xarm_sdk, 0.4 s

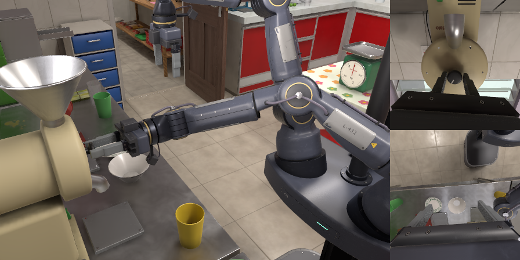R 386 -431 1211, 0 0 -100, 0 100 0, 110. L 674 -249 1121, 100 0 0, 0 100 9, 39. Camera 778 409 1553, -43 -74 -52, -86 51 -1
right.set_servo_cartesian([386.4, -431.1, 1210.8, 179.9, -0.1, -180.0])
right.set_gripper_position(850)
left.set_servo_cartesian([674.4, -249.0, 1121.3, 91.9, 84.6, 92.1])
left.set_gripper_position(303)

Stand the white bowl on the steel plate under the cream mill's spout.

right.set_servo_cartesian([388.3, -432.2, 1206.1, 179.2, 0.2, -180.7])
right.set_gripper_position(541)
left.set_servo_cartesian([670.3, -248.1, 1120.8, 90.1, 84.6, 90.8])
left.set_gripper_position(504)
